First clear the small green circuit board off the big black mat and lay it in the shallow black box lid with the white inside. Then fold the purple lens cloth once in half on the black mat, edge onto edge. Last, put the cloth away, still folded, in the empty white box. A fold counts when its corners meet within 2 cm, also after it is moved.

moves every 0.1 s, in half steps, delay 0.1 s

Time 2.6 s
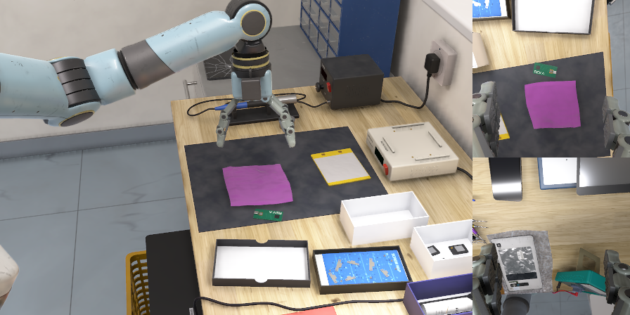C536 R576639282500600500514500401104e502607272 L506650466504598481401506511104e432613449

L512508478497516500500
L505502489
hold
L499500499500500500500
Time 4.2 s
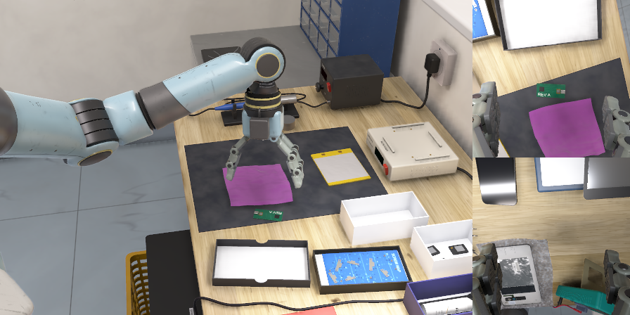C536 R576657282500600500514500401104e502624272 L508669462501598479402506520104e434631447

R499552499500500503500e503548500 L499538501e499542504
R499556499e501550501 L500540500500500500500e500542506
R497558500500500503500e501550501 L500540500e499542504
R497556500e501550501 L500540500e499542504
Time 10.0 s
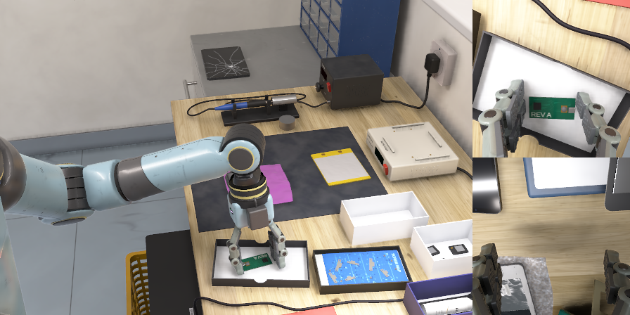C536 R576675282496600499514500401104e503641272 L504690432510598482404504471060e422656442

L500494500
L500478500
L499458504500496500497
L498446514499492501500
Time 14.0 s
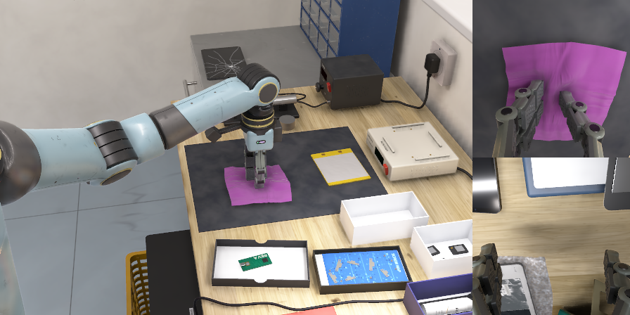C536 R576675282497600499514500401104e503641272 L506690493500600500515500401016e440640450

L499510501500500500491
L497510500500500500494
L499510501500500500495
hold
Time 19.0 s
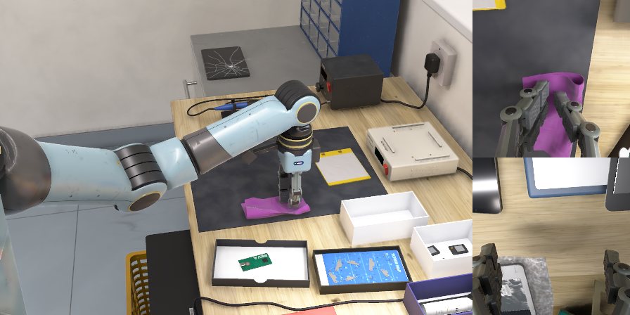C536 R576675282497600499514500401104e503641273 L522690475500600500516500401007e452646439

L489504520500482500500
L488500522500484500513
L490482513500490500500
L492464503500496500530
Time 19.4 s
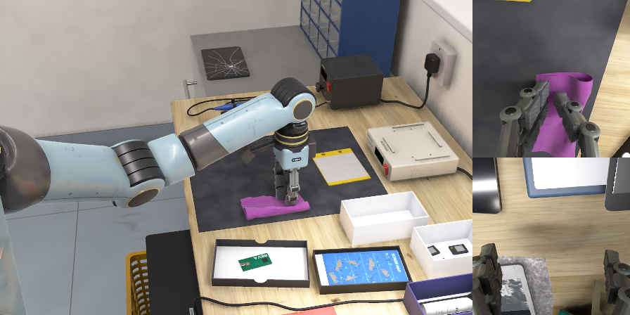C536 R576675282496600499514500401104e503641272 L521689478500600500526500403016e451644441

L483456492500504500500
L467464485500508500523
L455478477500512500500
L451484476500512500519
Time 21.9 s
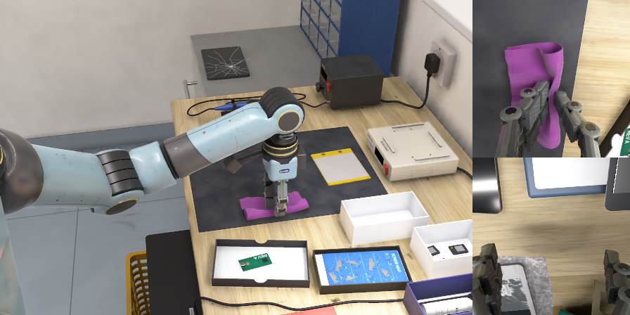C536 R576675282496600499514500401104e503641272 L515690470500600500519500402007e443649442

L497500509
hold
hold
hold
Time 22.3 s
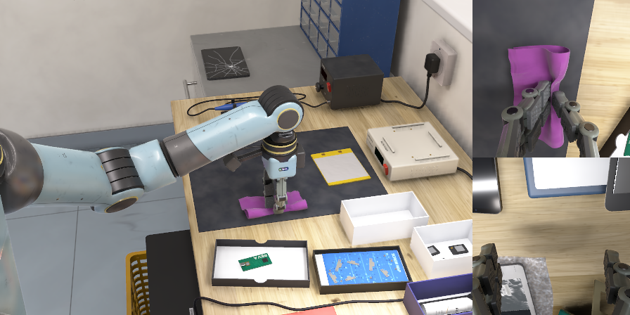C536 R576675282496600499514500401104e503641272 L515690471500600500519500402002e443649442

L503484506
L507466510
L517444514
L529436513501500499500
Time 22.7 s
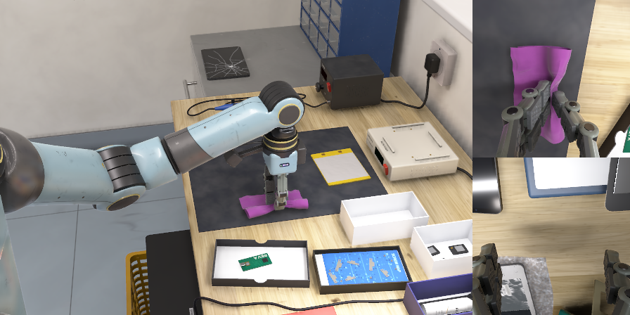C536 R576675282496600499514500401104e503641273 L516684473500600500519500402002e445646443

L556442511501502493500
L582460506502502489500
L605480500504502484500
L616490497505502483500
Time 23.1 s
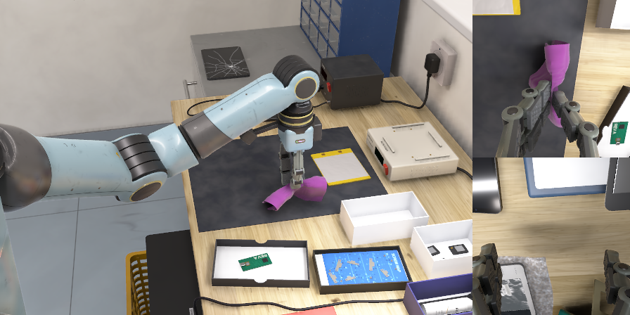C536 R576675282497600499514499401104e503641272 L528676474505600500519499402002e460640439

L619496494505504480500
L613496494505504483500
L588496495505502486500
L559496495504500490500
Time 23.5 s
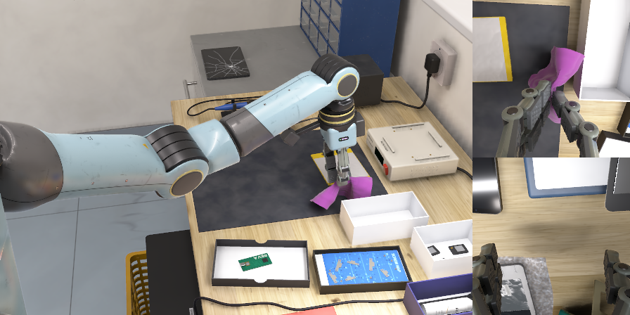C536 R576675282497600499514499401104e503641273 L553675473516599502516500401002e476629431

L528498499
L510500501501500496500
hold
L499500499
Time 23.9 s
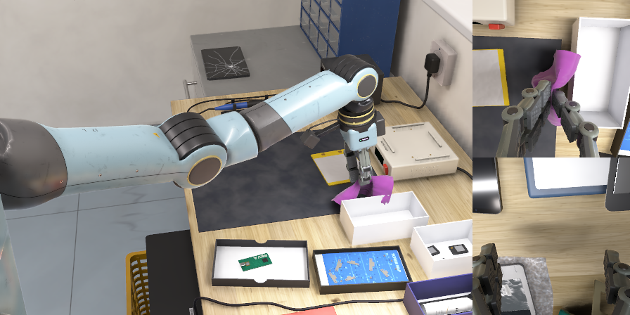C536 R576675282496600499514500401104e503641272 L556675473519598503517500401002e477627430

hold
hold
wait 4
L500490500
L500480500
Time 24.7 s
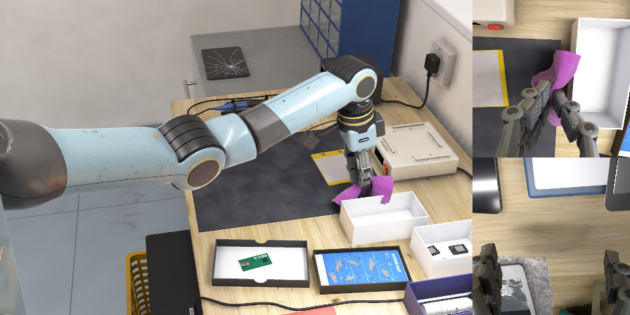C536 R576675282496600499514500401104e503641272 L557674473520598503517500401002e477627430

L503470500
L503468500
L503468503
L500472508
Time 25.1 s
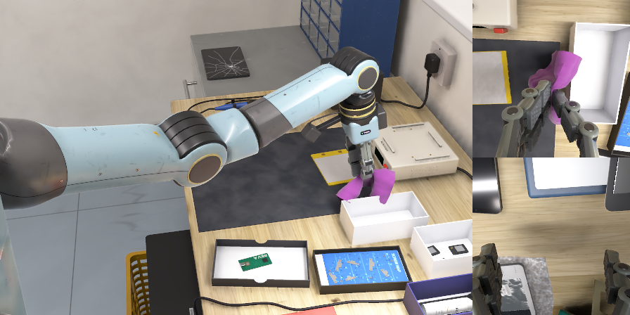C536 R576675282496600499514500401104e503641273 L557668473520598504517500401002e479624431

L502480516
L502490518
L500498514
hold
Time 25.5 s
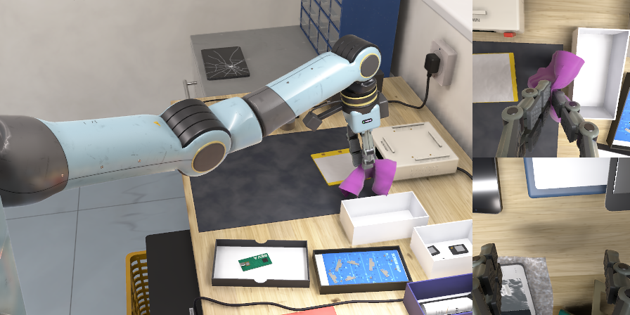C536 R576675282496600499514500401104e503641273 L558666477520598503517500401002e480619431

hold
hold
L500498500
hold
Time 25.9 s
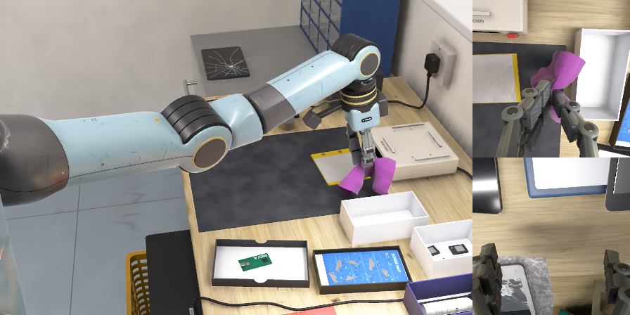C536 R576675282496600499514500401104e503641273 L558666477520598503517500401002e480619432

hold
hold
hold
hold
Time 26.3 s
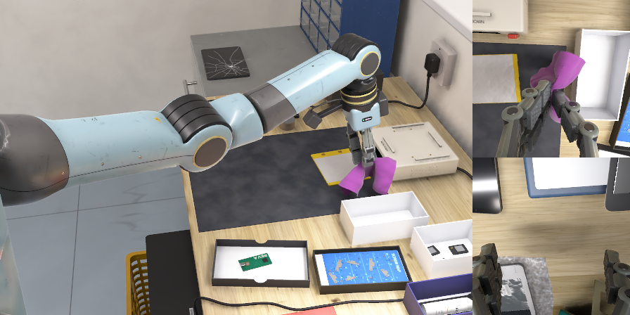C536 R576675282496600499514500401104e503641273 L558666477520598503517500401002e480619431

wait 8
L500512494500502500500
L500526489
L502538480500502497500
L509538473
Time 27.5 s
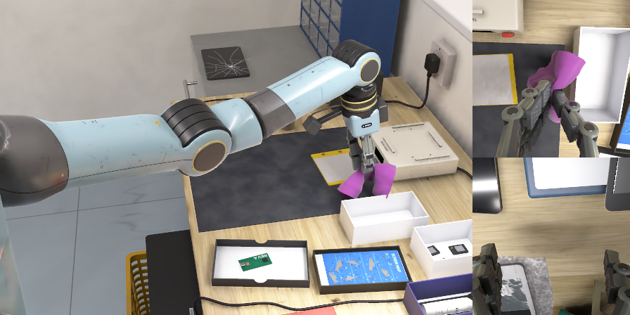C536 R576675282496600499514500401104e503641272 L558670475520598503516500401002e479622431

L514530464500500497500
L520516456
L520510456
L520510456
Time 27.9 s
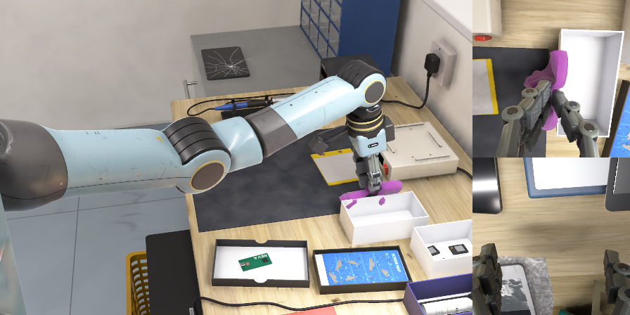C536 R576675282496600499514500401104e503641272 L562676466521598503516500401002e480627427

L517510464
L515508470
L508504483
L503500491
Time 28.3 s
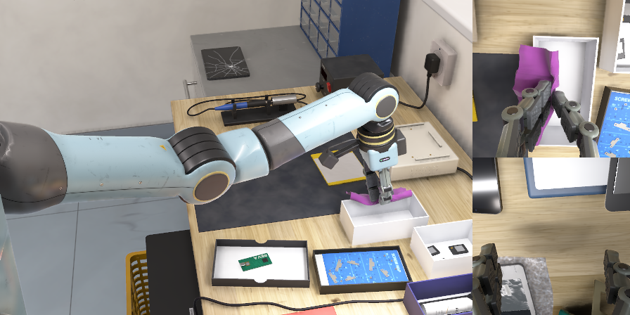C536 R576675282496600499514500401104e503641273 L565677461521598503516500401002e482628423

hold
hold
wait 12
L500508497
L501520496
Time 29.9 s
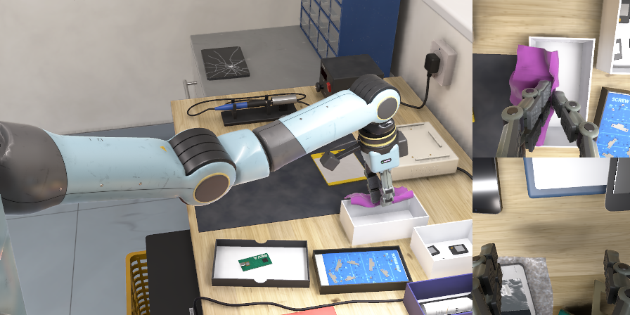C536 R576675282496600499514500401104e503641272 L565677461521598503516500401002e482629423

L501530493
L504534490501500499500
L504530484
L504524481
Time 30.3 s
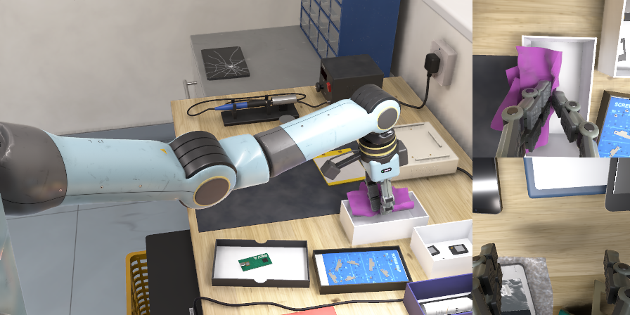C536 R576675282496600499514500401104e503641272 L565683459521598504516500401002e482631421

L504518487
L503516491
L500510497
hold
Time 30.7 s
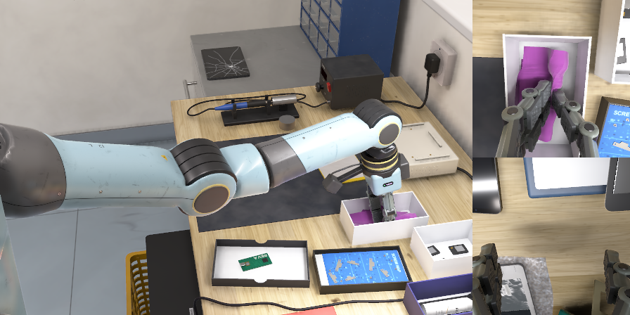C536 R576675282496600499514500401104e503641273 L566687457521598504516500401002e482632420

hold
hold
L499498501500500500510
L497496503500500500508
L494496503
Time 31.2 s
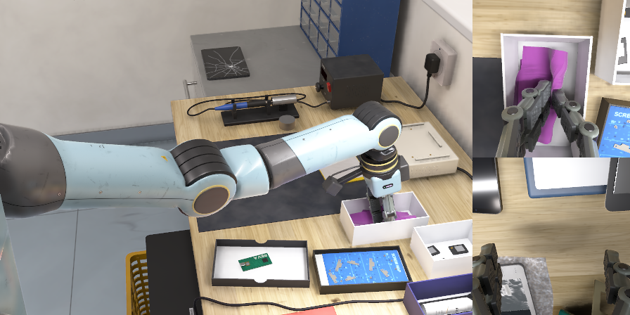C536 R576675282496600499514500401104e503641273 L566687457521598504516500401011e482631420

L496494502
L496486502500500500503
L497474500500500500512
L496458502
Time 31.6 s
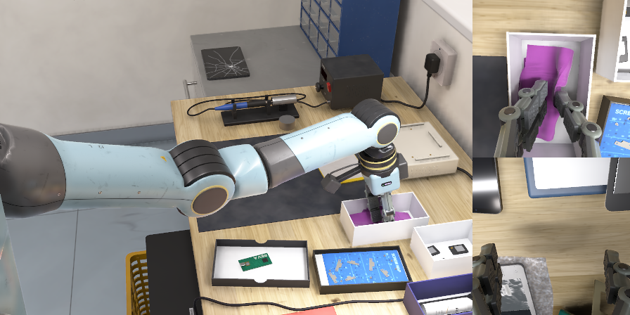C536 R576675282496600499514500401104e503641273 L565685457522598504516500401017e481632421

L496444502499500501519
L490430502499500507500
L480426501499500513537
L470428497496500521500
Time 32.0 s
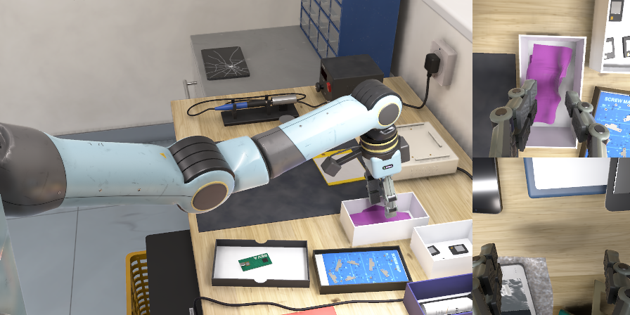C536 R576675282496600499514500401104e503641273 L564674457519598503516500401047e482629422

L464436494495500528522
L469450495495500526500
L477466495496500519500
L486484498
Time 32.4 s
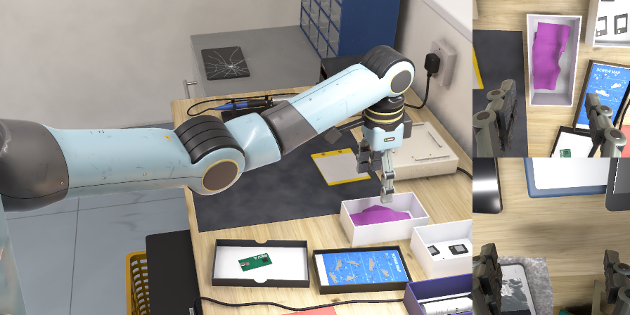C536 R576675282496600499514500401104e503641273 L557662457502600500516500401075e486620422

hold
L500498500500500503500
L500498500
hold
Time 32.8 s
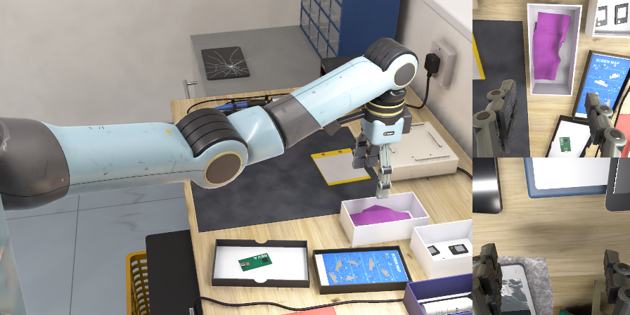C536 R576675282496600499514500401104e503641273 L557661457500600500516500401075e487618422

hold
L497502509
L495504517
L488506530
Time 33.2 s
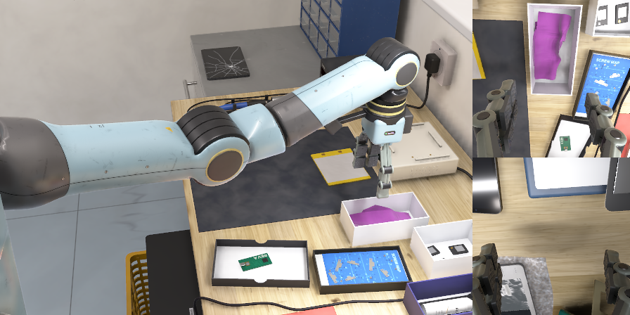C536 R576675282496600499514500401104e503641272 L557662457500600500516500401075e487617423

L486506539
L487506534
L492504523
L495502511
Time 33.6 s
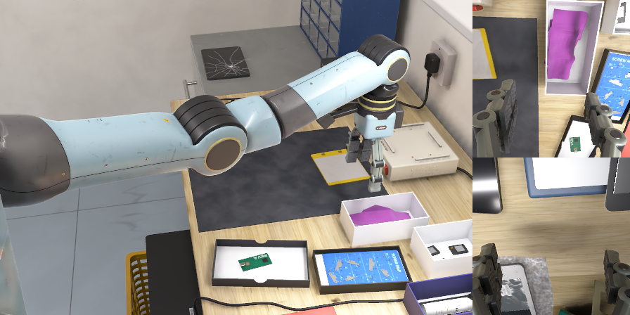C536 R576675282496600499514500401104e503641272 L554664464500600500516500401075e486615425

hold
hold
hold
L505508494496498493490
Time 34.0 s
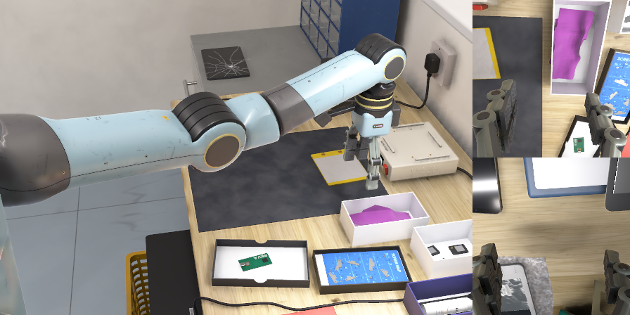C536 R576675282496600499514500401104e503641272 L554663465500600500516500401075e485615426

L514518488491498486470
L523532481487496479500
L530538474484496474460
L532542469481496471468
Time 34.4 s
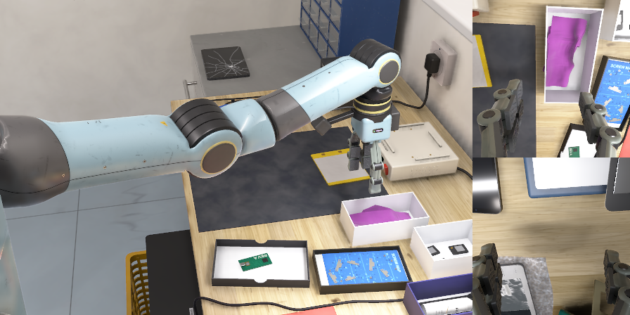C536 R576675282496600499514500401104e503641272 L558668462510599493517492402050e482621427

L532540472481496468471
L526532478484496474500
L519524482488498481500
L512510490493500487500
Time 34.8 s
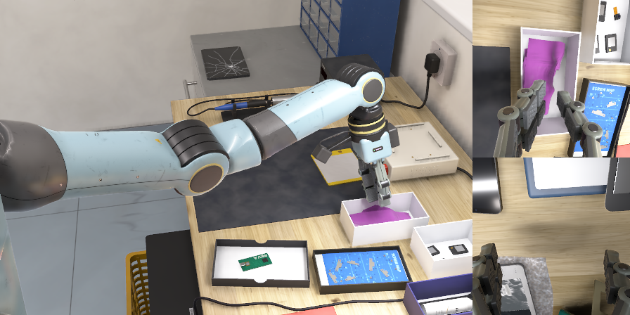C536 R576675282496600499514500401104e503641272 L564676457529594482516476404014e478629428

L504504496497500494500
hold
hold
hold
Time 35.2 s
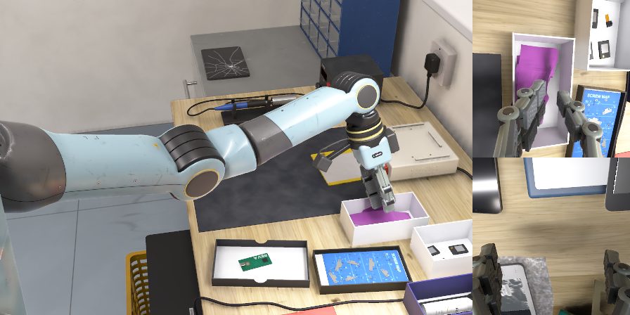C536 R576675282496600499514500401104e503641272 L564676456532593480516475405014e477630428

L501510499
L503524497
L504534496
L501536496
L500532497
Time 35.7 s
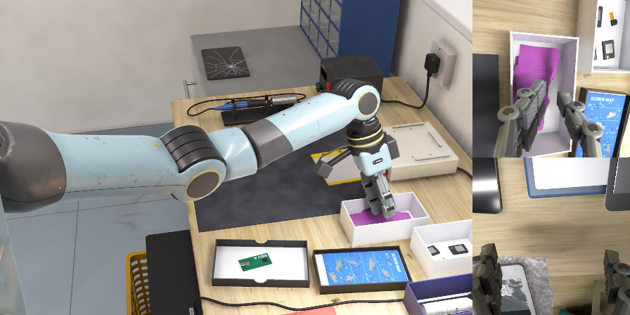C536 R576675282496600499514500401104e503641273 L565682456532593480516474405014e478630427

L499528499
L499524499
L497522500500500500494
L497514503
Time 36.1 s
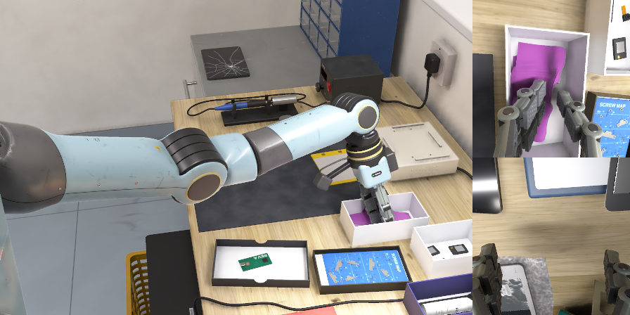C536 R576675282496600499514500401104e503641273 L565688455532593480516474405011e478631427

L497508506500498500489
L497506506
L497504506
hold
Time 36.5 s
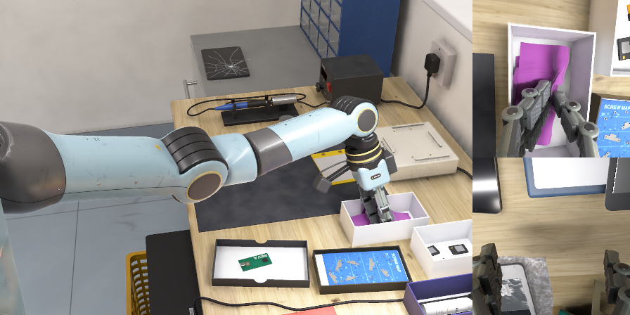C536 R576675282496600499514500401104e503641272 L565688456532593481517474405002e478630427

hold
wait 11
L499496501
L499490499497500497500
L498484496493494496500
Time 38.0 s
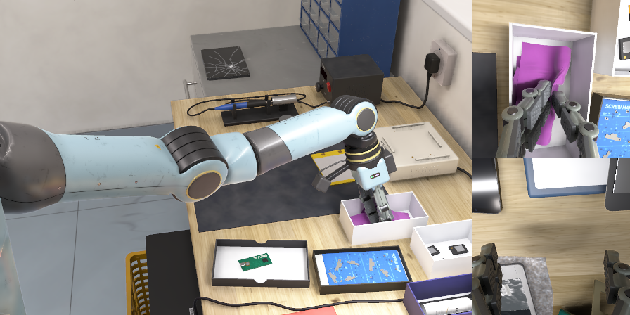C536 R576675282496600499514500401104e503641273 L565688457532593480517474405002e478631427

L495482490487490496500
L495488487484486496500
L498496487484486496500
L498500493490490499500
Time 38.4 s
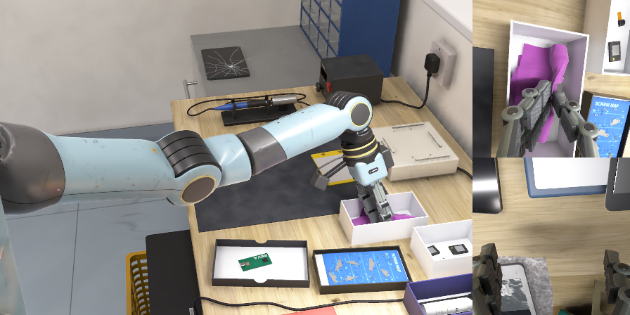C536 R576675282496600499514500401104e503641272 L564685455536590475523466409002e475634429

L500498497496496499500
hold
hold
hold
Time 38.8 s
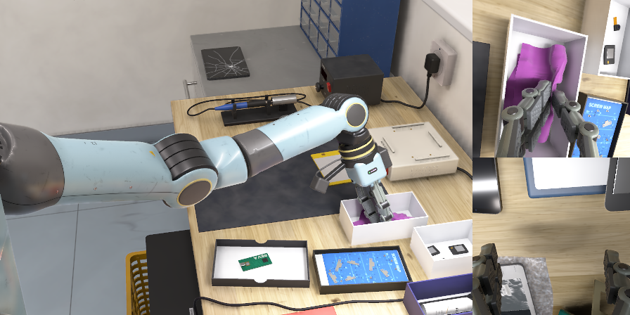C536 R576675282496600499514500401104e503641272 L564685454538589473525463411002e474635429

hold
L496488507504502501500
L495478514510506501500
L494468521516508501500
L494466524516510501500
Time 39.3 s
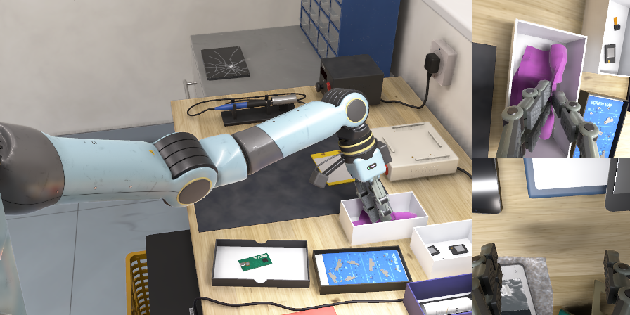C536 R576675282496600499514500401104e503641273 L564682456536590478522468408002e474634429

L494462527517510502500
L494460530518508501500
L492458531517506499500
L491458530514502500500
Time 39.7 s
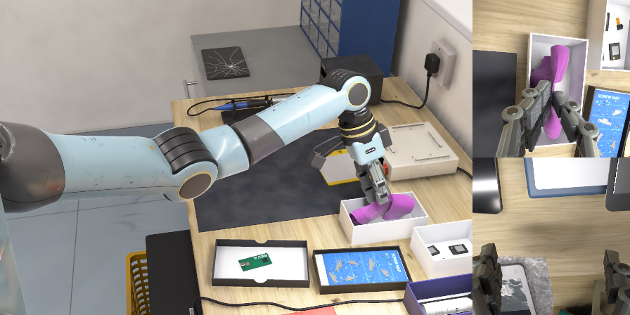C536 R576675282496600499514500401104e503641273 L562673463535593488517481403002e474632431

L494454527510500498500
L495454523510500498500
L495450517510500495500
L493452516510500495500
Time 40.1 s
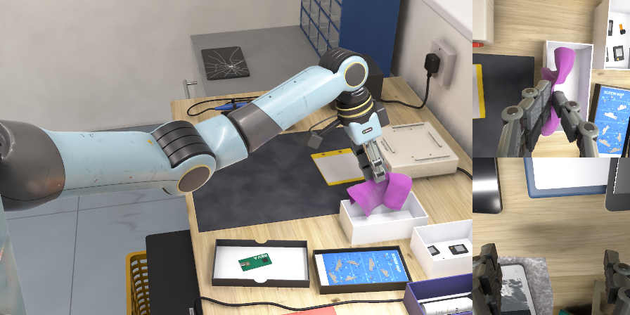C536 R576675282496600499514500401104e503641273 L561665467536593493517487402002e473631433

L491466527507498496500
L490484540
L490508546500500500500
L491522544
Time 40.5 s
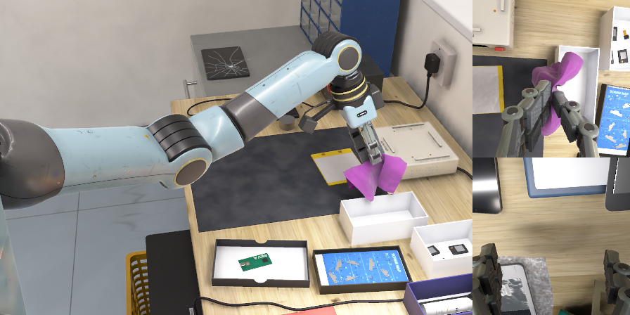C536 R576675282496600499514500401104e503641272 L559661474538593496517489402002e472628436

L494528533499500501500
L495526523499500501500
L496516510499500501500
L497508503
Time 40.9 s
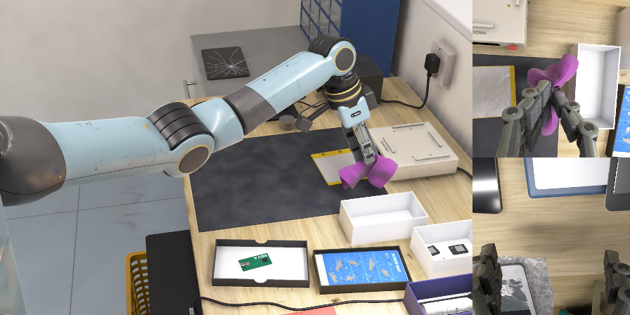C536 R576675282496600499514500401104e503641272 L559666479537593495517488402002e473625437

hold
hold
hold
hold
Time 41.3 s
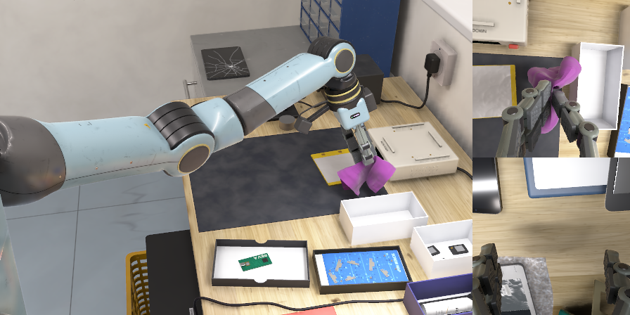C536 R576675282496600499514500401104e503641272 L559667479537593495517488402002e473625437

hold
hold
hold
hold
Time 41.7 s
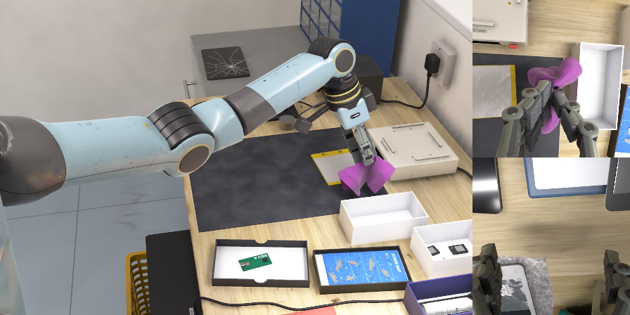C536 R576675282496600499514500401104e503641273 L559667479537593495517488402002e473625437

hold
hold
hold
hold
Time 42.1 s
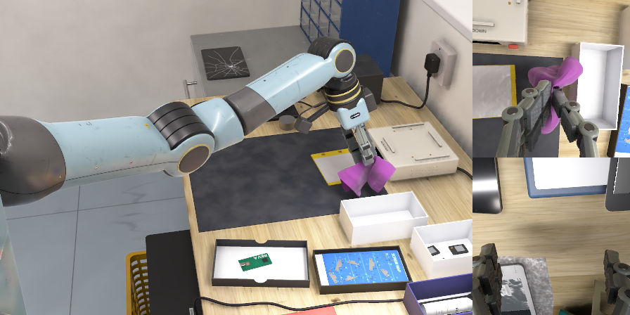C536 R576675282496600499514500401104e503641273 L559667479537593495517488402002e473625437

hold
hold
hold
hold
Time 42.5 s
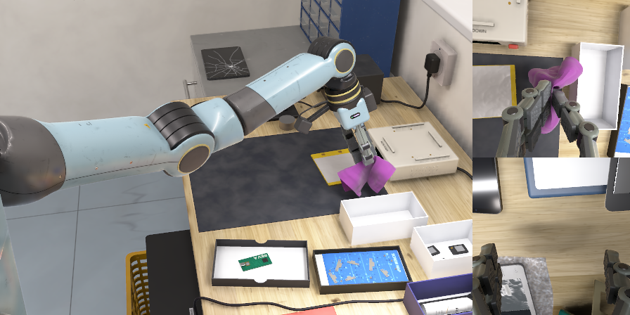C536 R576675282496600499514500401104e503641273 L559667479537593495517488402002e473625437

hold
hold
hold
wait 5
L503506494497496503500
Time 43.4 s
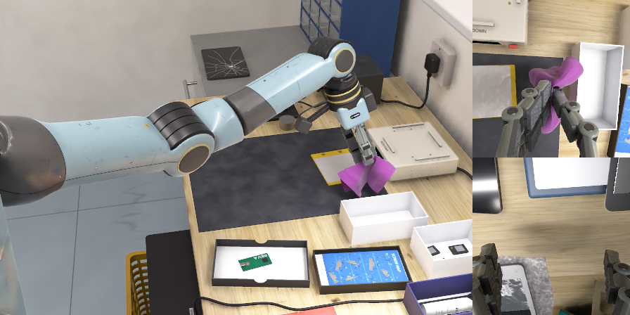C536 R576675282496600499514500401104e503641273 L559667479537593495517488402002e473625437

L507516490492490506500
L511524483489484509500
L509528478486484509500
L508522471489490506500
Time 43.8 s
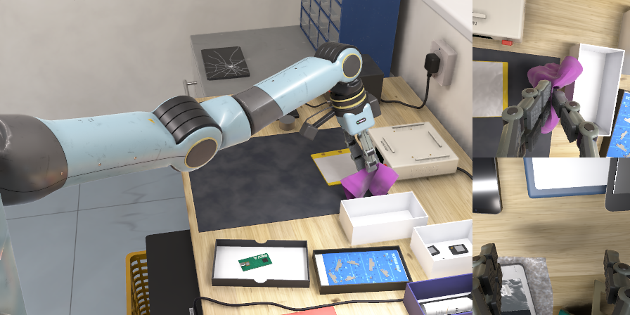C536 R576675282496600499514499401104e503641272 L560671476532594491526482405002e477620434

L508514469490498502500
L507508466493502499500
L506506464493504499500
L506506462493504496500
